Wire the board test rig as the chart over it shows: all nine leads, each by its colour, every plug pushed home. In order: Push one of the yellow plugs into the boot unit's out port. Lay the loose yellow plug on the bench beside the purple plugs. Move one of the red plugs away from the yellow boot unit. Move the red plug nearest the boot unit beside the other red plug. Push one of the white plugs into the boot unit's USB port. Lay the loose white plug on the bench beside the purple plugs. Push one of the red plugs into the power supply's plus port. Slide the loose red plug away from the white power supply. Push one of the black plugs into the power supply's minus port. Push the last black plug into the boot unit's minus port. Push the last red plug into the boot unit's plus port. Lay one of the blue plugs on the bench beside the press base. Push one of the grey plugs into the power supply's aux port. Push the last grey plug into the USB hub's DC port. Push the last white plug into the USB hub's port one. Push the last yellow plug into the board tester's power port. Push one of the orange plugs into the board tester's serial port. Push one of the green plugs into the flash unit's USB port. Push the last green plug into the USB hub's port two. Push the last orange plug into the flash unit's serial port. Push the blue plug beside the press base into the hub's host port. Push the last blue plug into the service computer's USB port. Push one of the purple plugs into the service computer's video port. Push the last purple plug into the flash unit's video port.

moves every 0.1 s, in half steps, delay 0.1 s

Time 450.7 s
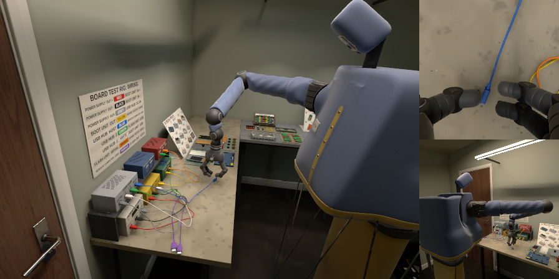C523 R516673527500600500405500533020t500478659i515520660m485520660e561544615

R500496498
hold
hold
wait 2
R501498502 B500501500
R501498504 B500503500
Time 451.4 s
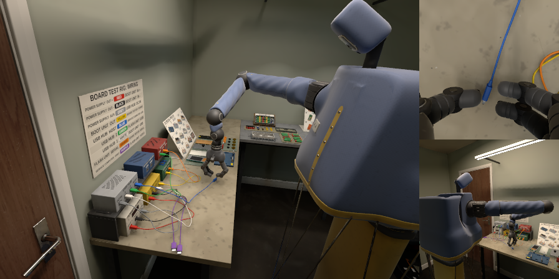C523 R517673528500600500406500533020t500478659i515520660m485520660e562544615

R502496507 B500505500
R502496509 B500506500
R503496513 B500508500
R504498516 B500509500
R504498517 B500510500
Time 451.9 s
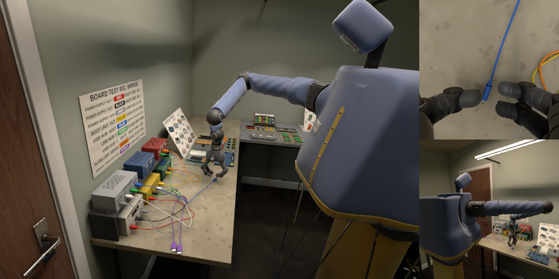C523 R517673528500600500406500533020t500478659i515520660m485520660e565544614

R503498521 B500511500
R502496523 B500512500
R504496524 B500514500
R504498526e528496513 B500515500
R503496528 B500515500
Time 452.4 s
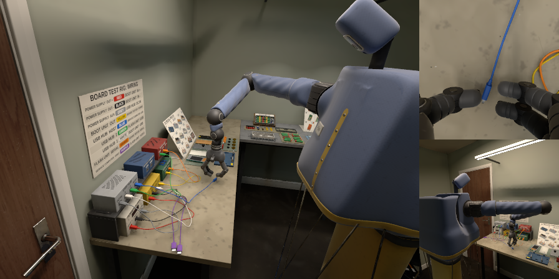C523 R517674528500600499406500533020t500478659i515520660m485520660e571544611

R503496530 B500515500
R505498530 B500516500
R505498530 B500516500
R505496530 B500516500
R503496530 B500516500
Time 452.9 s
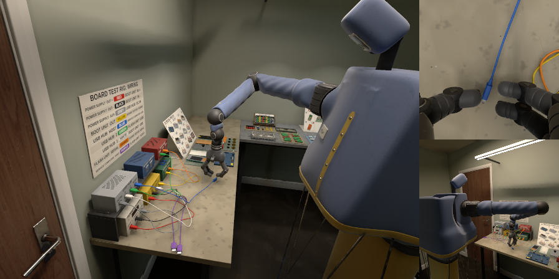C523 R517674528500600499406500533020t500478659i515520660m485520660e578544606

R503498530 B500516500
R503498530 B500516500
R503498528 B500515500
R506496526 B500514500
R506498526e521496507 B500514500
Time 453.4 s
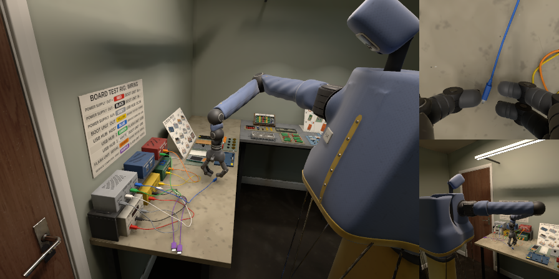C523 R517674528500600499406500533020t500478659i515520660m485520660e585544600

R502498523 B500513500
R501496519 B500512500
R503496519 B500511500
R504496517 B500509500
R503496513 B500508500
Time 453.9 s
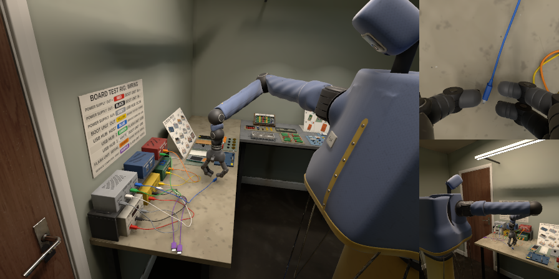C523 R517674528500600499406500533020t500478659i515520660m485520660e590544594

R501498511 B500507500
R502498507 B500505500
R503496505 B500503500
hold
hold
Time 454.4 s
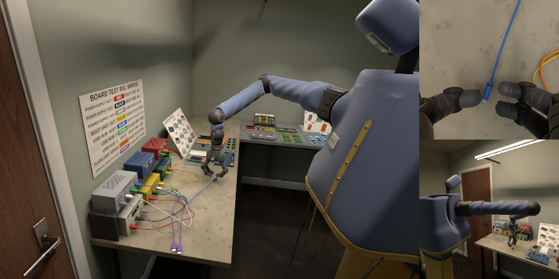C523 R517674528500600500406500533020t500478659i515520660m485520660e593544592

hold
R502496499500530500500
R502496499500554500500
R502498499500538500500
hold
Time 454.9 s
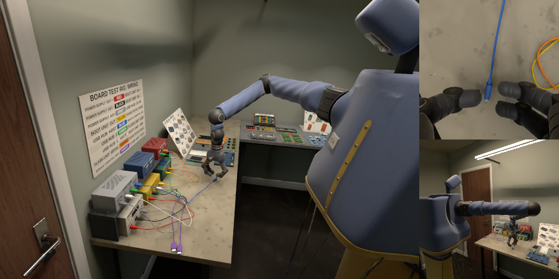C523 R517673528500600499415500552020t500478659i515520660m485520660e593544592

R503496497500502500500
hold
hold
R511506490t500504500i500495500m500496500
R519516482502500500500m500495500
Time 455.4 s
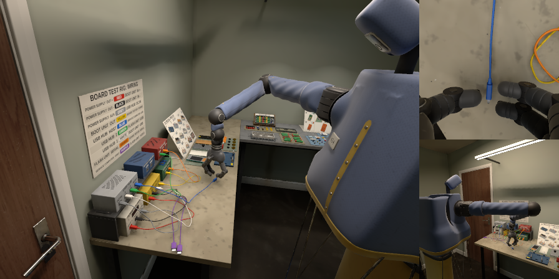C523 R517674528500600499418500557019t500479659i515520660m485520660e593545592

R514518485t500504500i500495500m500495500
R505516495t500500499i500499499m500499499
R502512499t500504498i500496498m500496498
R502508499t500499500i500499500m500499500
R502508499t500503499i500496499m500496499
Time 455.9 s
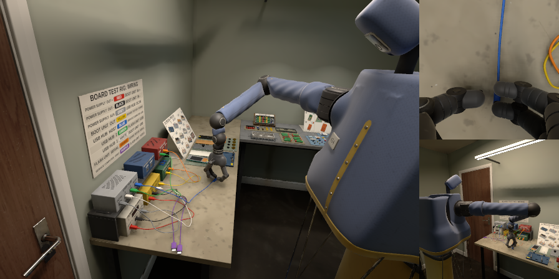C523 R520679526500600500418500557010t500483658i515515659m485515659e592546592

R500508498t500500501i500500501m500501501
R501504496t500502500i500499500m500499500
R500500498t500500501i500502501m500502502
R498498501m500503503
R493498504e498496500
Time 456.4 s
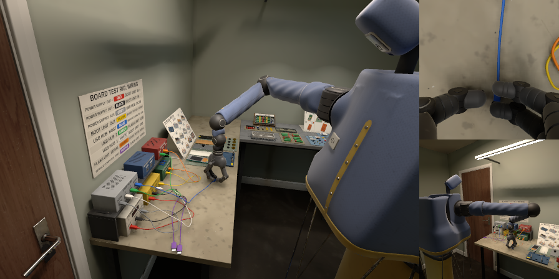C523 R519680526500600500418500557006t500485658i515514660m485512658e591547591

R490498506m500504503e500494502
R490500508m500505503
R490504506
R490506506
R493504504m500501501
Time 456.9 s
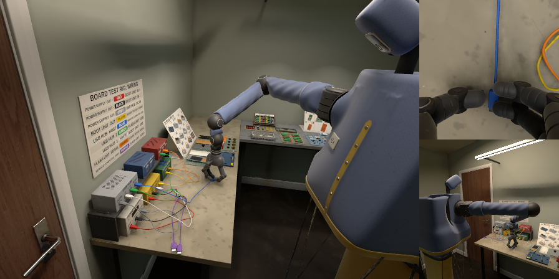C523 R516681528500600500418500557009t500484658i515514660m485516661e590546591

R493504502m500500501
R498502501m500500501
R500502500501500502500
R502502499509500513500m500503502
R505502497516500525500
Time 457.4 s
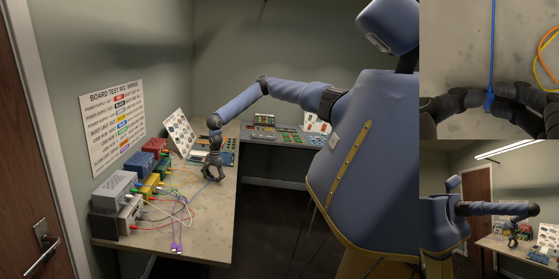C523 R515682530498600502418497557007t500484658i515514660m485512658e589547591

R507504496519500530500m500504503
R507504496520500528500m500505504
R502502499512500517500
R498502501504500507500m500504504
R495502503m500504504
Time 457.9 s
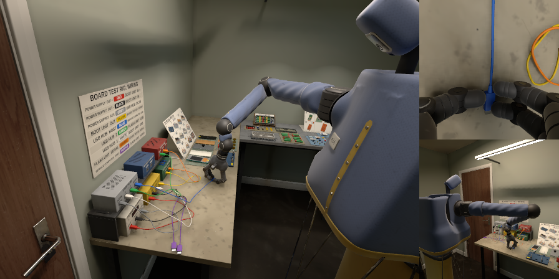C523 R515682530478596516421473555008t500484658i515515660m485514659e594549592

R496504501
R496504501m500499500
R495504503498500500500m500497498
R495506503492500490500t500500501
R495504503485500478500m500498498e481490495
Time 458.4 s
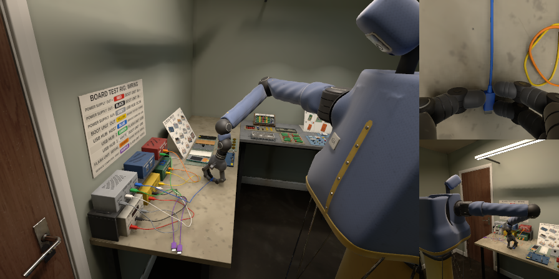C523 R514683530480597514421476556009t500484658i515515660m485516662e594549592

R496502501480500472500m500498499
R498502501482500475500
R500500500489500485500
R502498499495500495500t500501501m500498500
hold
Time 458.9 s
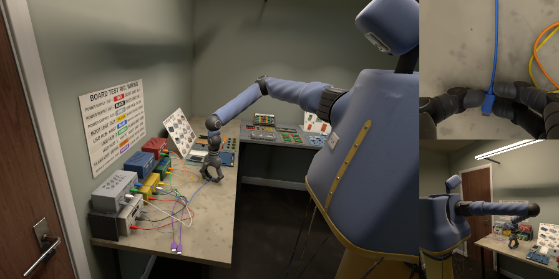C523 R513684531499600500418499557009t500483659i515515660m485515660e588547591

Rt500502500
Rt500501500i500496500m500499500
Rt500500499i500495500
Ri500495500
Rt500504498i500498499m500497499
hold
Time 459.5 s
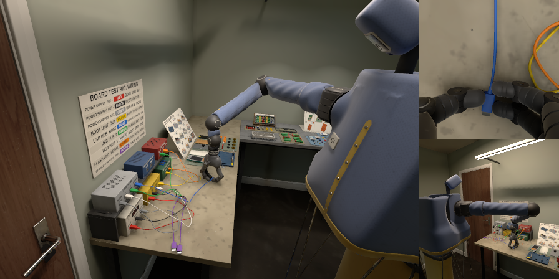C523 R513683531499600500418500557008t500483659i515512661m485515660e589547591

Ri500499498
R502498499i500498498m500496498
R502490499t500505498i500497498
R502482499t500505497
R502474499
R501468496
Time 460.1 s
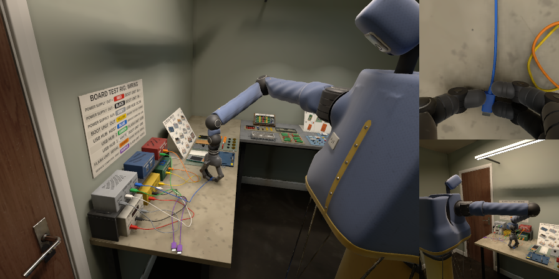C523 R513682531499600500418500557007t500484659i515512660m485515660e589546591

R501466496t500506496i500496498m500494497
R501468496
R502480499t500507496i500495498
hold
Rt500508495i500494497m500493496
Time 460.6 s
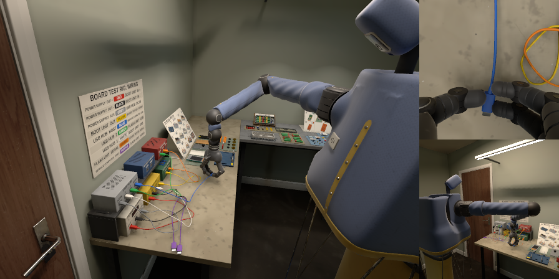C523 R513675531499600500418500557007t500484659i515512660m485515660e592545592

hold
R501492496t500509495i500494497m500492496
R492466492500488500500
R483438487502474500500t500510494i500493496m500491496e491478496
R476418482502460499500e483470496
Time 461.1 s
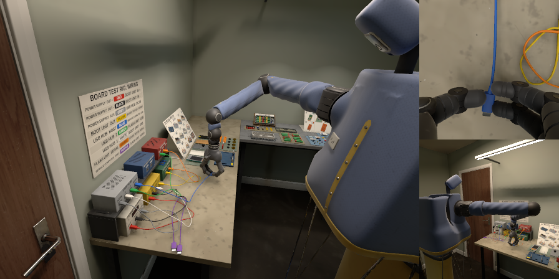C523 R512672530499600499416500554007t500484659i515512660m485515660e592544592

R469408474500448498500t500511493i500492496m500490495e475468492
R463414466500440500500e468472488
R458426461500438500500e458470485
R456444454500438498500t500513492i500491495
R452456447502438499500
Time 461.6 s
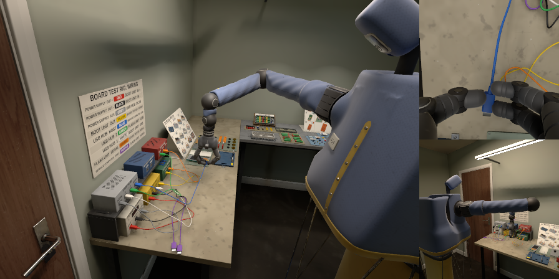C523 R503650523499600499400499507006t500484659i515511660m485515660e584535589

R451464442502438500500m500489494e432464468
R453466443500438500500e435448465
R454466443500438500500t500514491i500490494m500488494e442460469
R454468445500438502500e444474467
R452472445500438502500e445476465
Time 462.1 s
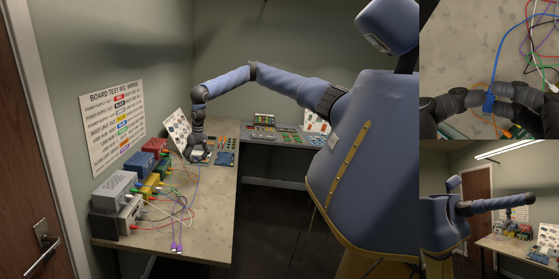C523 R489641509499600500414499449006t500485659i515511660m485515660e565524580

R446474445500440502500t500516490i500489493m500487493e438478458
R437484447498440500500e435484455
R428498451498438500500e434488452
R418514459500440502500t500517489i500488493m500485492
R410522465500444502500
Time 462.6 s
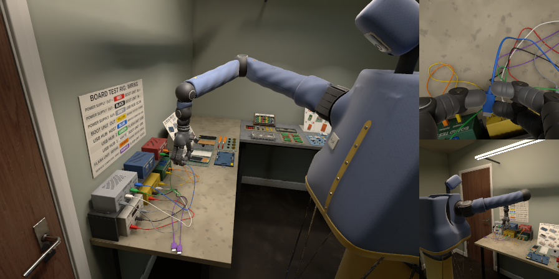C523 R472637494500600498458499409006t500485659i515511660m485515660e546518567

R413524478500458502500
R418522490499472504500e446508451
R434516500e458508461
R450508504
R476504504501500502500
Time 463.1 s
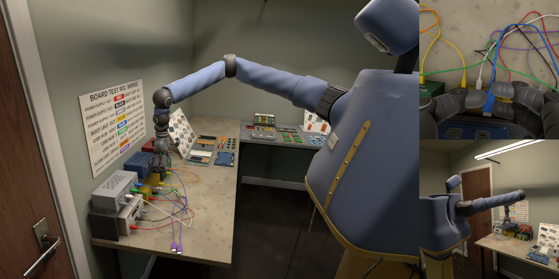C523 R448643489501600498492498400006t500485659i515511660m485515660e530519553

R496498501
hold
hold
R487500501498502501500
R474502504496504499500
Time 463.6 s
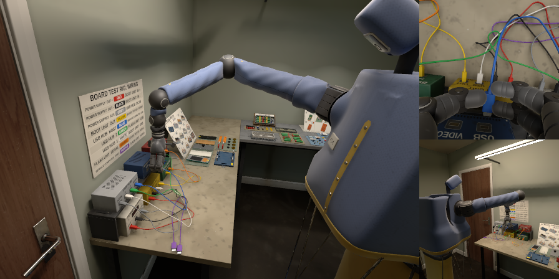C523 R445644490500600498492498400006t500485659i515511660m485515660e528519551

R475502502498504500500
R481504501
R487504501
R490502500
R492502498
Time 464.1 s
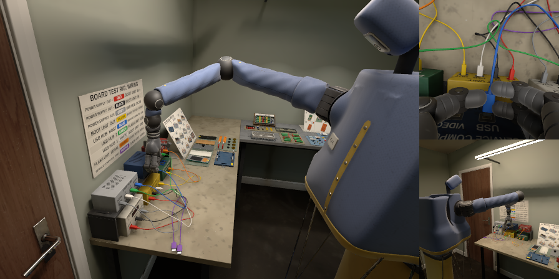C523 R439646491500600496490496401006t500485659i515511660m485515660e526521549

R494502499
R496500499
R496496499t500518488i500486492m500484491
R496496499
R496496499
